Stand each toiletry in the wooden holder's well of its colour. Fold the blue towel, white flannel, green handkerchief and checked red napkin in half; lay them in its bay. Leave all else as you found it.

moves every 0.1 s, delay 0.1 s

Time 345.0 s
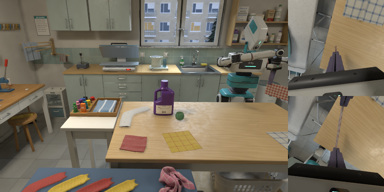C522 R771618611500600500409500457002e700566630 L790618571500600500409500458002e844559622

R500499500
hold
hold
hold
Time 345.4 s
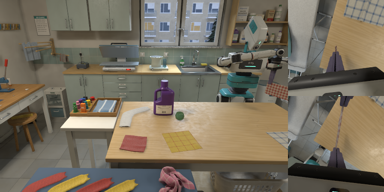C522 R771617611500600500410500457002e700566630 L790617571500600500410500457002e845559622

hold
hold
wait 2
B500500499
B499500494
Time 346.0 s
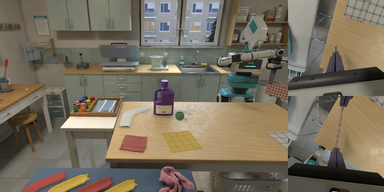C522 R771617611500600500410500457002e700566630 L790617571500600500410500457002e845559622

B498500487
R500500500 B497500479
B496500473
R499500500 B495500466
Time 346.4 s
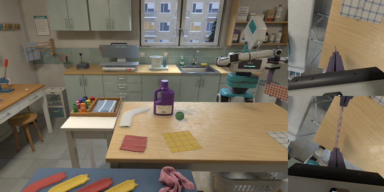C522 R767617612500600500408500462002e697566633 L783617571500600500408500461002e841559620

L499499500 B494500459
B493500453
L499500500 B492501448
B491501443
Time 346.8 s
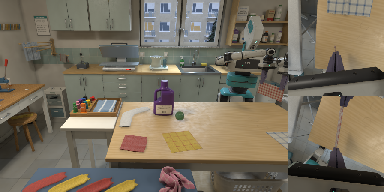C522 R754617615500600500403500474002e689566644 L765617572500600500403500474002e830559613

L500500500 B490501437
B490500433
L499500501499501500500 B489500429
R499500500 B489501426
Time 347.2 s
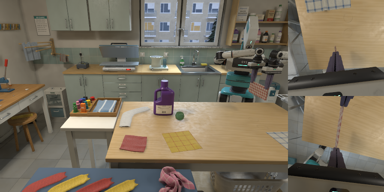C522 R736617623500600500400500494002e678566663 L739617579500600500400500494002e811559606

B488501423
B488501421
B488501420
B488501419
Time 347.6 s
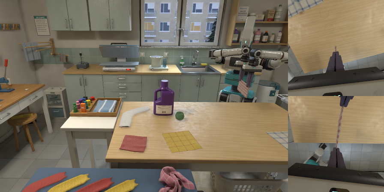C522 R717617637500600500402500518002e671566690 L709617594500600500402500519002e787559602

B488501418
B488501418
B488501420
B488501422
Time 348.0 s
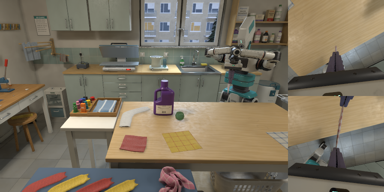C522 R702617656500600500409500542002e670566719 L683617616500600500410500543002e760559605

B488501424
B489500427
B490500430
B490501434
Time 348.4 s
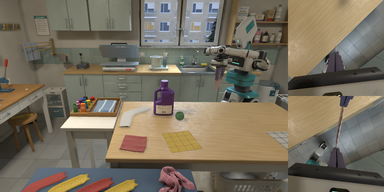C522 R692617676500600500422500562002e676566745 L665617642500600499422500563002e737559614

B490501439
B491500444
B493500449
R500500500 B494500455
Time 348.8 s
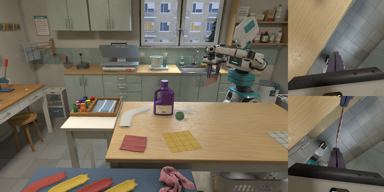C522 R688617694500600500435500576002e686566765 L655617665500600499435500576002e720559624

L500500499 B494500461
B495500468
B496501475
R500500499 L500500499 B497501482
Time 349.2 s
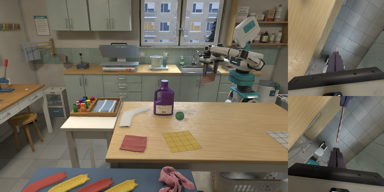C522 R687617705500600500444500583002e694566777 L651617680500600499444500583002e710559633

B498500488
R500500499 L500500498
B502500500
B506500501
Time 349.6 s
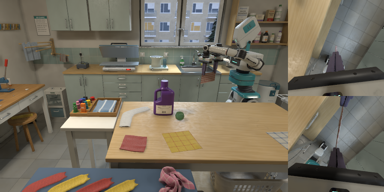C522 R687617707500600500446500584002e697566780 L650617684500600500446500584002e707559635

B510500500
B514500500
B517500500
B521500500
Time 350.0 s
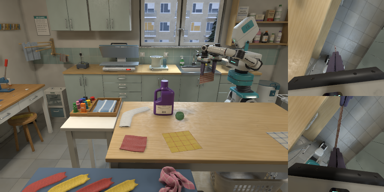C522 R682617707500600500446500584002e693566780 L645617683500600500446500584002e703559635

B525500500
B529500500
B533500500
B536500500
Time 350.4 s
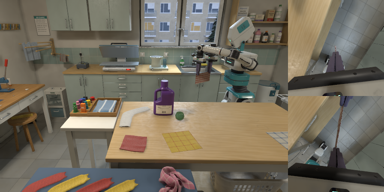C522 R671617707500600500446500584002e682566780 L634617683500600500446500584002e693559635

B539500500
B543500500
B546500500
B549500500
